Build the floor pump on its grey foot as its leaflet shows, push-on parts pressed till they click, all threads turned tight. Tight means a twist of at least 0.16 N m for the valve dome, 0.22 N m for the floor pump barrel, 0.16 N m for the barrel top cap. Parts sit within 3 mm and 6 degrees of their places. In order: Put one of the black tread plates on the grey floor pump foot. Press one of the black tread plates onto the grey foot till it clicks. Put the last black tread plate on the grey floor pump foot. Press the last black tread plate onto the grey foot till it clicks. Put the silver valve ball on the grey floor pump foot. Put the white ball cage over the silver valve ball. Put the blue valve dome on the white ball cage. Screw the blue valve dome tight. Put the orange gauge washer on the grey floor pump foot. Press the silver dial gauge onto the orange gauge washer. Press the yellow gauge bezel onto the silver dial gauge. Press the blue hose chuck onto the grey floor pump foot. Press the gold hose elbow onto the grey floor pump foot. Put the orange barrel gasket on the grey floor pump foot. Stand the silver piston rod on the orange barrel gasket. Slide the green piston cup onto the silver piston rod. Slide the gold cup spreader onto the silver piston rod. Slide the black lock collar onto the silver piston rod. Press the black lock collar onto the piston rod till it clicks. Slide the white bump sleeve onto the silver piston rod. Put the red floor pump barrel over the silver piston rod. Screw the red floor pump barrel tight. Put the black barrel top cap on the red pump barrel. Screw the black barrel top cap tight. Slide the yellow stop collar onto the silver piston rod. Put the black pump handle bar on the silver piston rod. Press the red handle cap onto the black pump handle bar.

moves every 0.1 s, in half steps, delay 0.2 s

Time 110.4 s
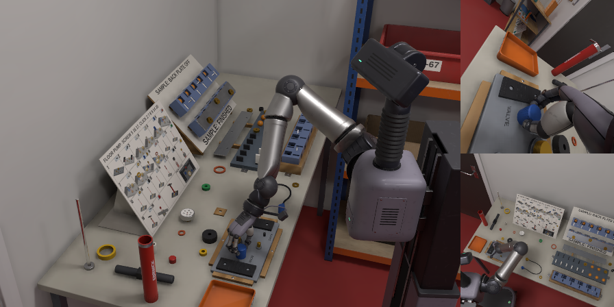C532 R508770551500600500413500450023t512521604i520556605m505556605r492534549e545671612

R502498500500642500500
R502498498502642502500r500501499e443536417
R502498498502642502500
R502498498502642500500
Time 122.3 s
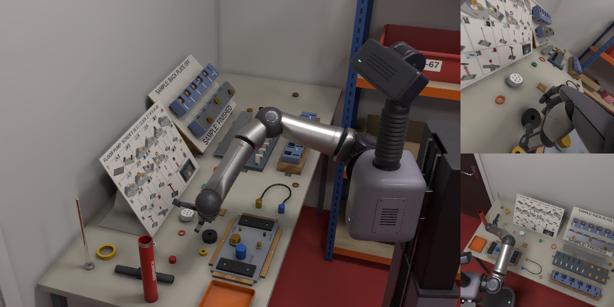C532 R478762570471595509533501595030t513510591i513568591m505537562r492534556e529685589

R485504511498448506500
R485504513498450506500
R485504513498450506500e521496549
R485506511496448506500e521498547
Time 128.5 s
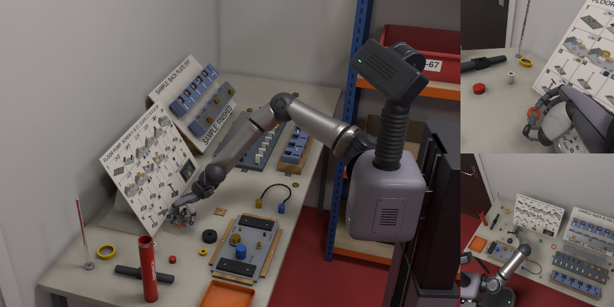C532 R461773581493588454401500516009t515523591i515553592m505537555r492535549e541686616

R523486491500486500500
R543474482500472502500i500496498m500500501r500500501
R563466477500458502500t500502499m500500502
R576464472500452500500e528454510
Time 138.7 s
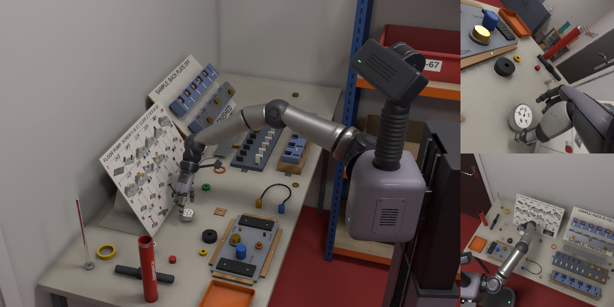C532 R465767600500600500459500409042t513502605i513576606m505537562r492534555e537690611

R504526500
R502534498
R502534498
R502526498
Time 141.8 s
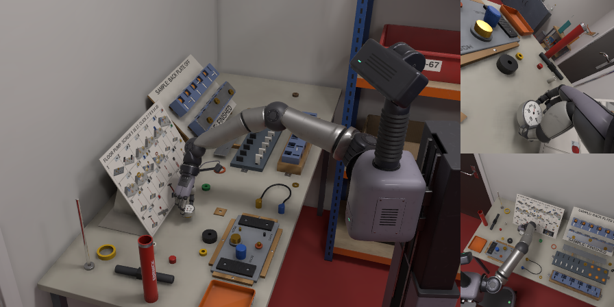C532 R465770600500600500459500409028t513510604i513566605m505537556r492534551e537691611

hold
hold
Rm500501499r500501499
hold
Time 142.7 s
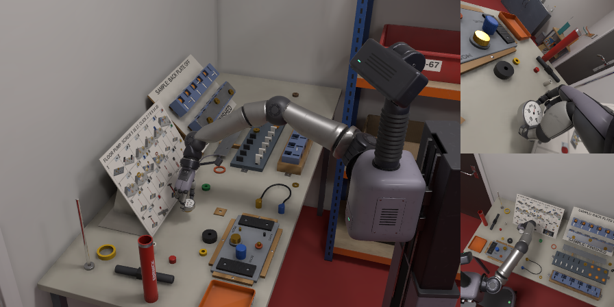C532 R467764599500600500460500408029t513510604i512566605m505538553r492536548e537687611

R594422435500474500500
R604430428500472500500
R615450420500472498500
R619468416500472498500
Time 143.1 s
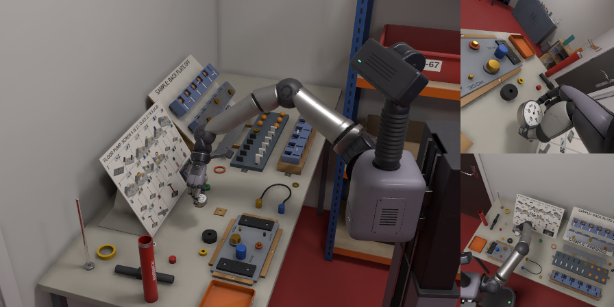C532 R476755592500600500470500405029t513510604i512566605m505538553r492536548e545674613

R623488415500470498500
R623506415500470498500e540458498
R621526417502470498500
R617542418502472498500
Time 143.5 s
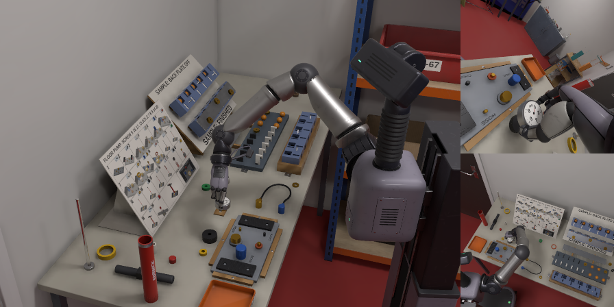C532 R494748579500600500484500401029t513510604i512566605m505538553r492536548e555663615

R606554424500472498500
R596560433500476498500
R569562454500482500500
R542560470
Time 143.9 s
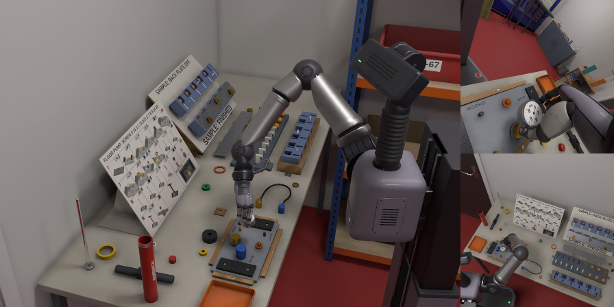C532 R515755565500600501502501400029t513510604i512566605m505538553r492536548e557659614

R521544485
R508526492
hold
hold
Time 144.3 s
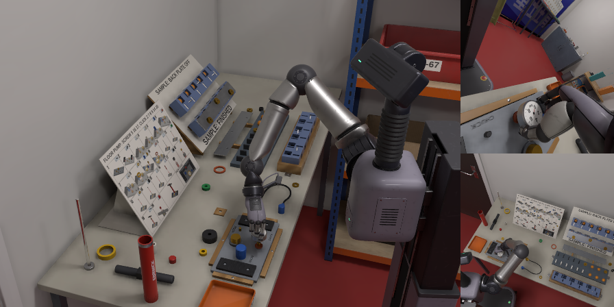C532 R521764561500600501508501400029t513510604i512566605m505538553r492536548e553663614

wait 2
R500500498498500500500
R500502498
R500508498
R500514498
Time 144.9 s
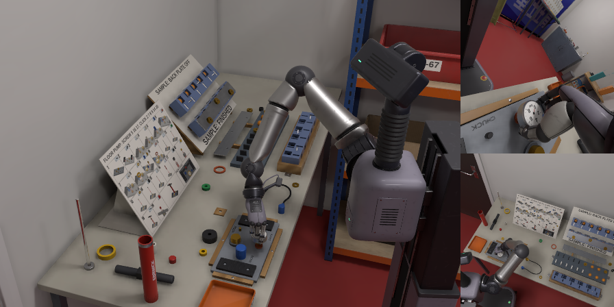C532 R522765561500600501508501400029t513510604i512566605m505538553r492536548e552664614

R500518496
R500518496
R500514498
hold
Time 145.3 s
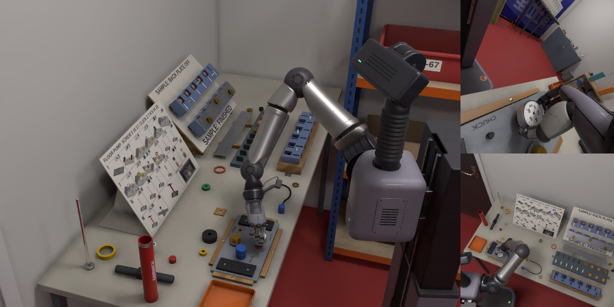C532 R521767561500600500508500400029t513510604i512566605m505538553r492536548e551666615

hold
hold
Rt500512499i502488499
R500502498t501520497i503480496m500500501
R500504498t501526494i503474493
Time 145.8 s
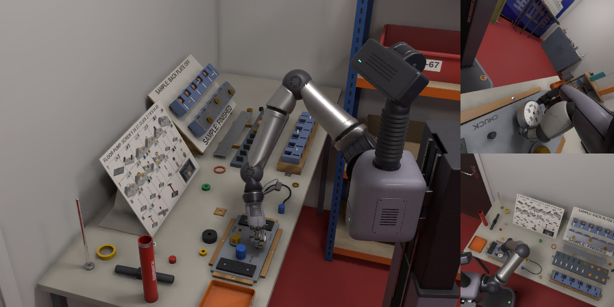C532 R521769560500600500508500400029t513510604i512566605m505538553r492536548e550668615

R502508498t502527494m500500499
R502512498t502527494i503474493m500500499r500501499
R500514498
R500518498500500498500
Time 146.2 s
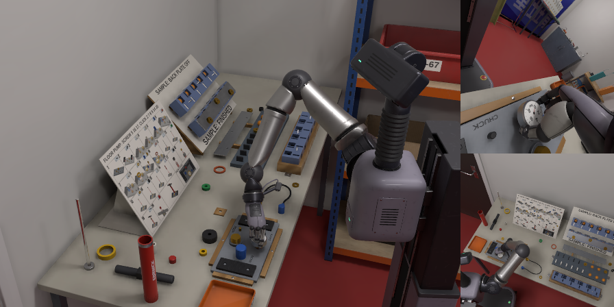C532 R521769560500600500508500400027t512511604i512565605m505538554r492536548e550668615

R500520498
R502522500
hold
R502520500
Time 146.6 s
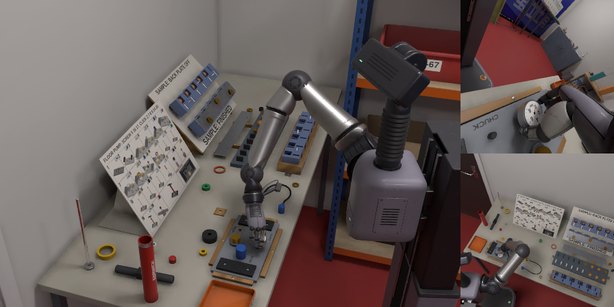C532 R521770560500600500508500400027t512511604i512565605m505538553r492537547e549668615

hold
hold
hold
hold
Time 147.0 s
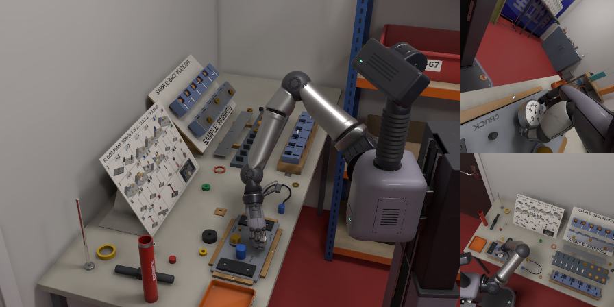C532 R521770560500600500508500400027t512511604i512564605m505538553r492537547e549669615

R502508500
R502502500
R502498500
R502494500
hold
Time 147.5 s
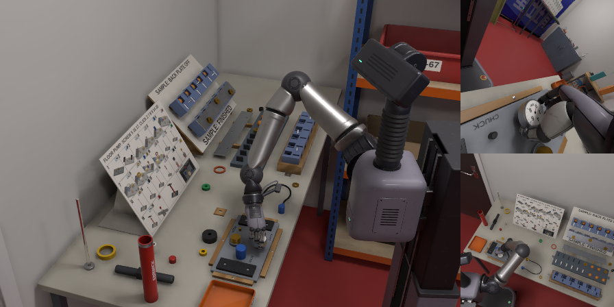C532 R521770560500600500508500400027t511511604i512564605m505538553r492537547e549669615

R502496498
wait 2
Rt501514498i501486498
Rt500501500i500500501
Rt500499500i500501500
Rt500497500i500502500
Rt500497500i500503500
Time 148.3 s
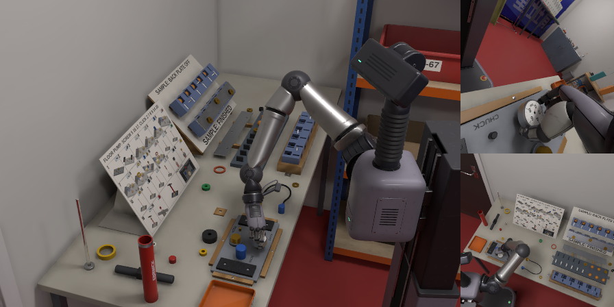C532 R521770560501600500508500400030t511510604i512567606m505538553r492537547e550669615

Rt501493500i501508500m500499502r500499502
Rt501493500i501508500m500499506r500499504
Rt501495500m500498506r500499504
Ri500503500m500500506r500499505
Rm500500504r500499504
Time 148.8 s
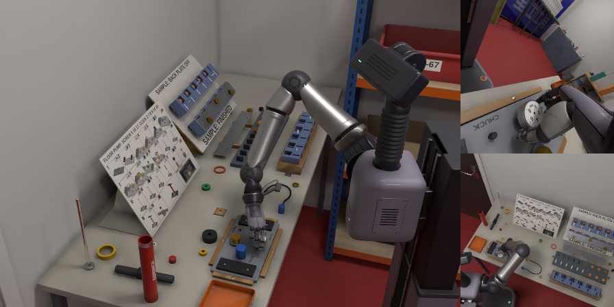C532 R521770560501600500508500400039t512503604i512574605m505537555r492536549e550668615

R500488498r500499504
R500468498t500501500
R502450498m500500501
R502442498
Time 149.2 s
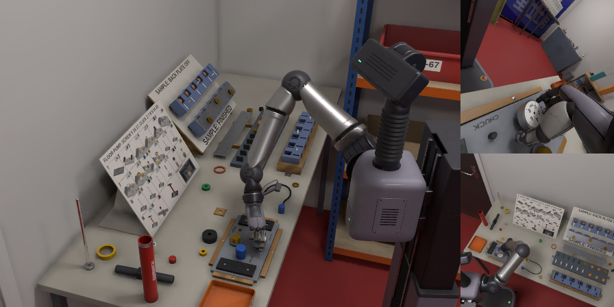C532 R521769560501600500508500400043t512501604i513577605m505536561r492534554e550668615

R502450498
R502468498
hold
hold
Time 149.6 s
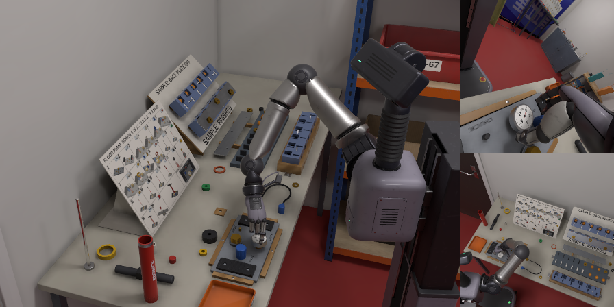C532 R521762560501600500508500400042t512502604i512577605m505536562r492534555e554663615

hold
hold
B502499504
B509496517
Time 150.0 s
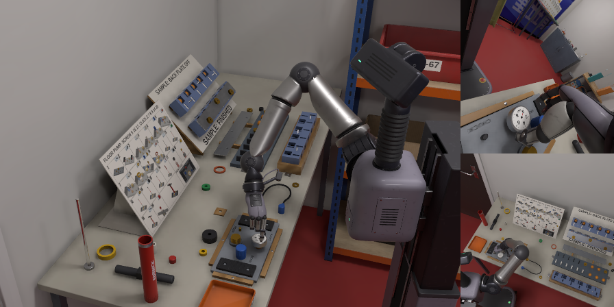C532 R522760560501600500508500400042t512502604i512577605m505536562r492534555e555662615

B519492534
B527489549
B533488559
B536487563
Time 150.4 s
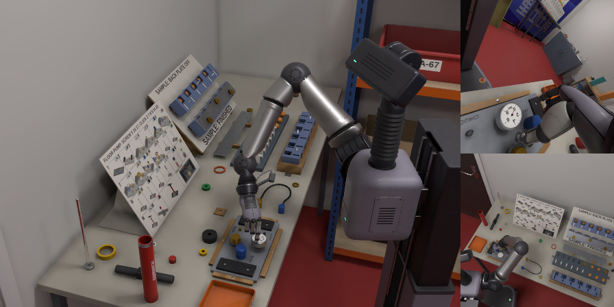C532 R515759556500600500515500401042t512502604i512577605m505536562r492534555e547662613

B535487562
B530489555
R502498498 B523491542
B514494526
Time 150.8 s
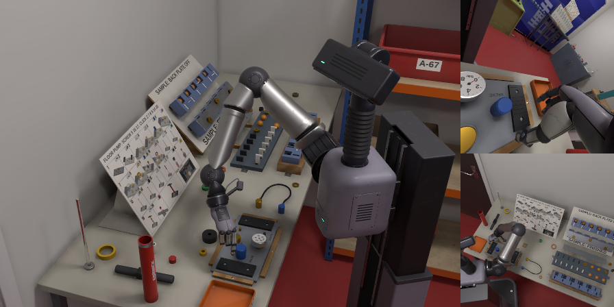C532 R498760546501600500531500405042t512502604i512577605m505536562r492534555e518662606

hold
hold
R485486509500508500500t500498500i500502500 B500500500
R459474518500518500500t500496500i500504500
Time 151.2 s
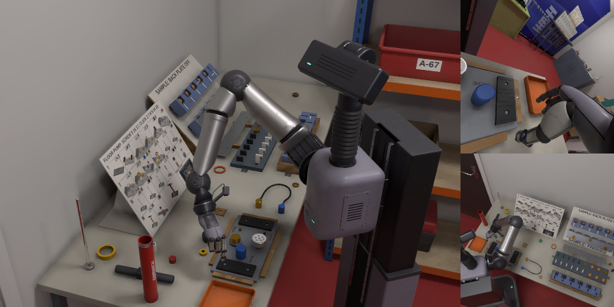C532 R491760539501600501540500408042t512502604i512577605m505536562r492534555e505661601

R426458532500530500500
R409442543500538500500
R397432550500546500500
R389426554500548500500
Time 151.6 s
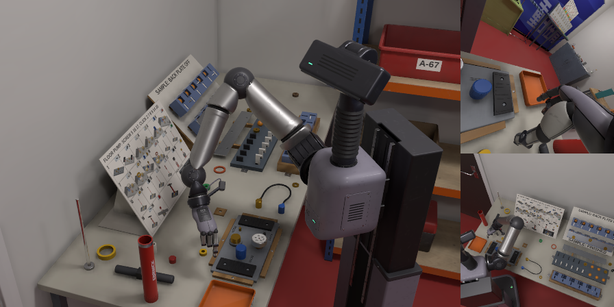C532 R484756542501600500530500405047t512498604i512581605m505536562r492534555e507661603

R383426556500550500500
R381424555502552502500
R381424555502552502500
R383422556502552502500
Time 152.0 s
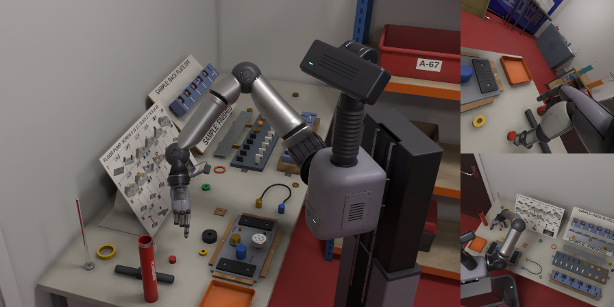C532 R466744551501600500504500400048t512498604i512581605m505536562r492534555e512658606

R381424557500552502500
R383426556500552500500
R385438550500552500500
R390452542500552502500
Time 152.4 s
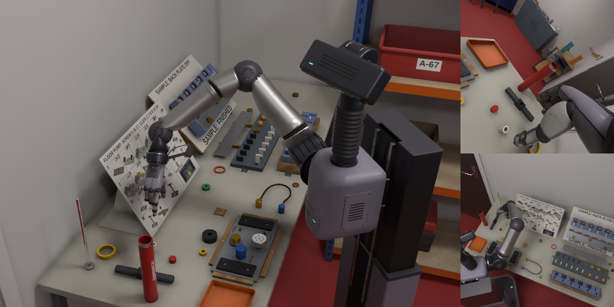C532 R449734559501600500479500402048t512498604i512581605m505536562r492534555e513656604

R398478530500552502500
R407502519502552502500
R418534505502552502500
R426560492502552502500
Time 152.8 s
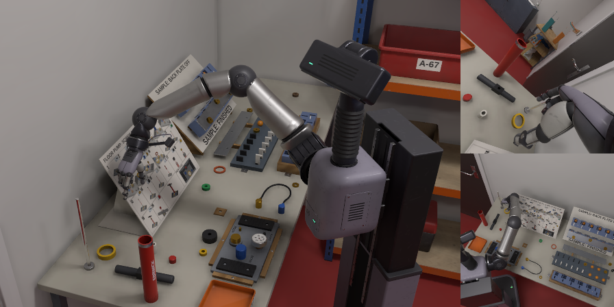C532 R431726566501600500452500412048t512498604i512581605m505536562r492534555e508657599

R435590478500552502500
R444612469500552502500
R450628461500552502500
R454634457502552502500
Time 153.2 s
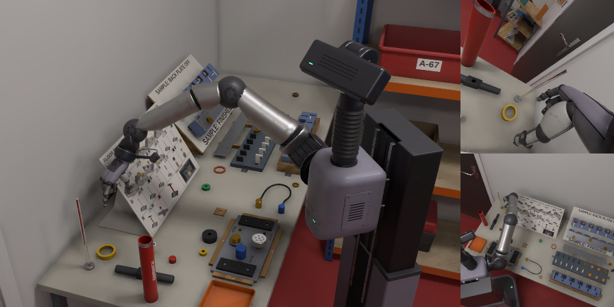C532 R417736566501600500427501432048t512498604i512581605m505536562r492534555e501662591

R458630460502548502500
R464622464500542502500
R477606473500530502500
R489586483
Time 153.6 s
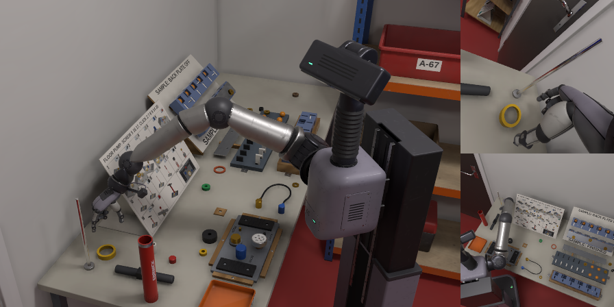C532 R409756560501600500411501455048t512498604i512581605m505536562r492534555e493673581

R496556492
R500530496
hold
hold
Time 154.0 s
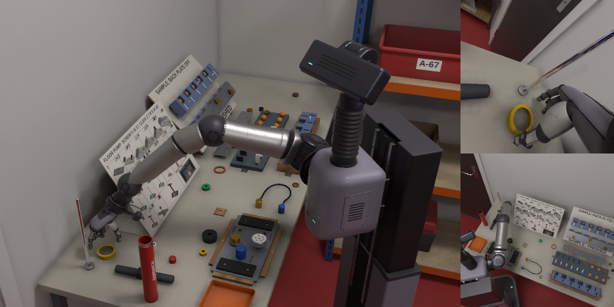C532 R406769557501600500407501464048t512498604i512581605m505536562r492534555e489683575

hold
hold
R504512502
R504524504
R504532504
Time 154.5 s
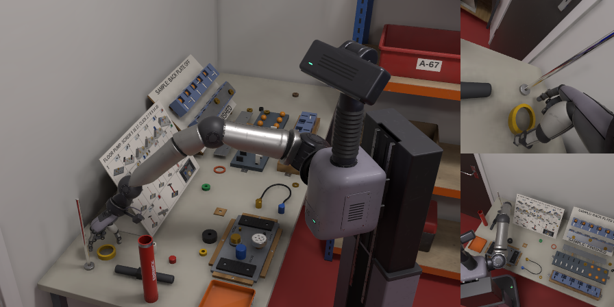C532 R406770557500600500407500464048t512498604i512581605m505536562r492534555e488685575

R502532502
R502524500
R502514498
R502506498
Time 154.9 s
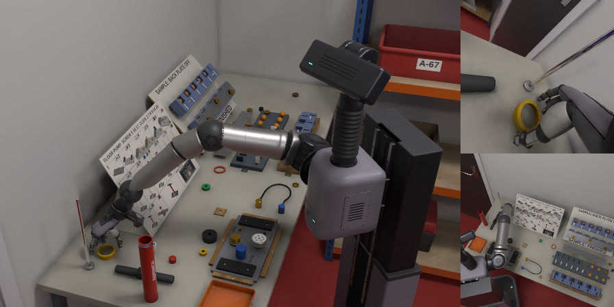C532 R407776558500600500407500464048t512498604i512581605m505536562r492534555e487688576

hold
hold
Rt500505500i500496500
hold
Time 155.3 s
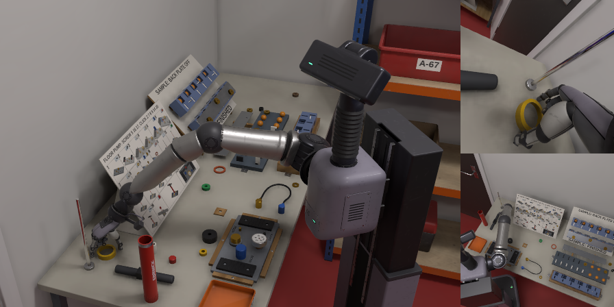C532 R407777558500600500407500464048t512498604i512581605m505536562r492534555e487690576

Rt500505500i500496500
Rt500505500i500496500
Rt500504500i500496500
Rt500504500i500496500
Rt500504500i500496500
Ri500496500
Ri500497500
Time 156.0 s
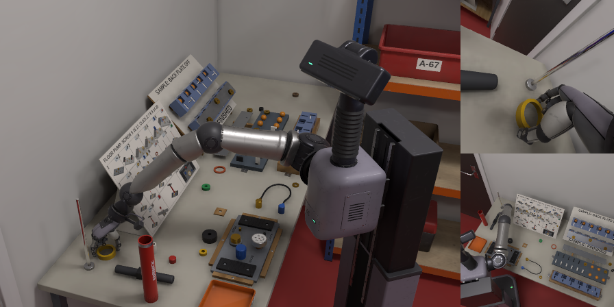C532 R407777558500600500407500464036t512506604i513573605m505536562r492534555e487690576

Rt501506500i501493500m500500498r500500498
R502496500t501508500i501492500m500500497
R502490500t501509500i501491500r500500497
R502484500m500500497
R502474498m500500497r500500498
R502464498r500500498
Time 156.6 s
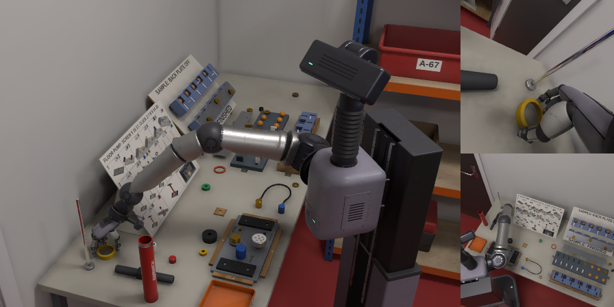C532 R407777558500600500407500464033t513507605i513571605m505536560r492534554e487689576

R502456498m500500497r500500498
R502452498
R502462498m500500498r500500498
R502474498m500500498
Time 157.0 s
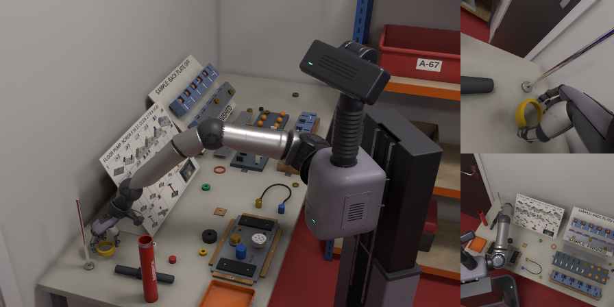C532 R407772558500600500407500464033t513508605i513571606m505536557r492534551e488686576

hold
Rm500501498r500501498
hold
hold
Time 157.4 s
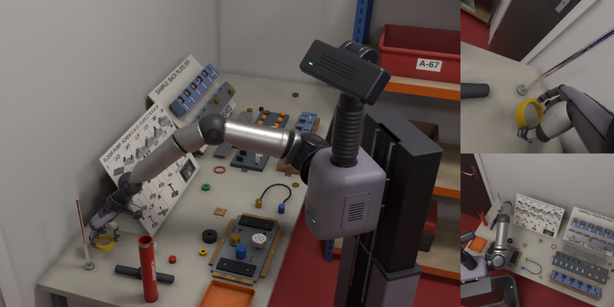C532 R407768558500600500407500464033t513508605i513571606m505537554r492534549e489683576

hold
Rr500501499
R502490498e500490492
R502476498e500476492
R502460498e500460494
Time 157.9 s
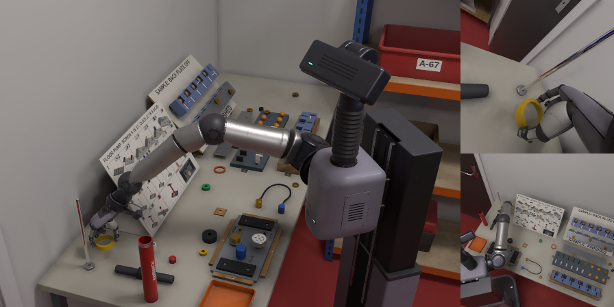C532 R406768558500600500407500464034t513508605i513571606m505537553r492536547e489682576

R504444500e500446498
R504430500e502434498
R502424500e504430498
R502428498e502434498
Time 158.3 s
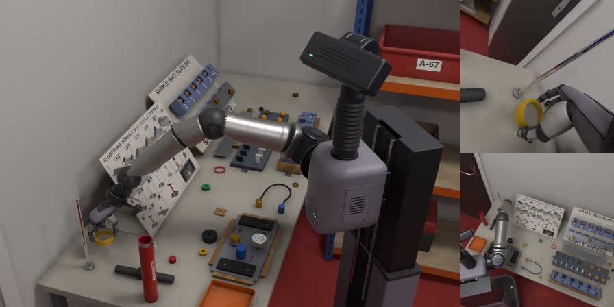C532 R407761558500600500407500464034t513508605i513571606m505537553r492536546e489677575

R502434498e502438500
R502440498e500442500
R502438498e500440500
R502438498e500440500
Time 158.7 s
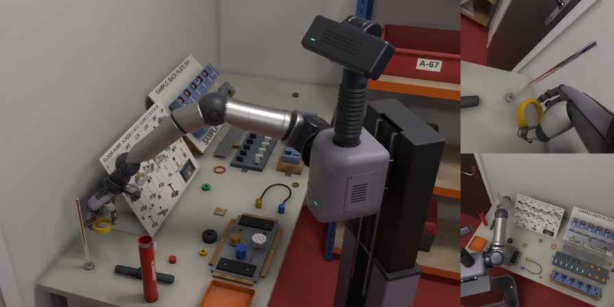C532 R407751558500600500407500464034t513508605i513571606m505537553r492536546e489667574

R502438498e500440500
R502446498e498446500
R502460498e498458500
Re500476504
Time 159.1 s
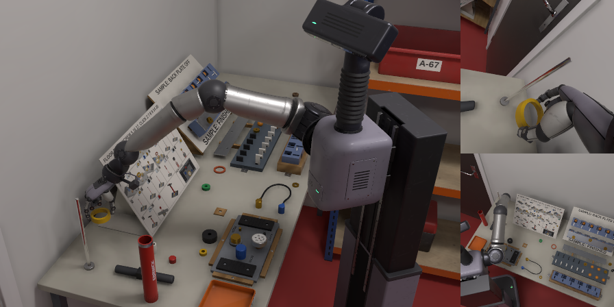C532 R407741558500600500407500464034t513508605i513571606m505537553r492536546e489657574

hold
hold
hold
hold
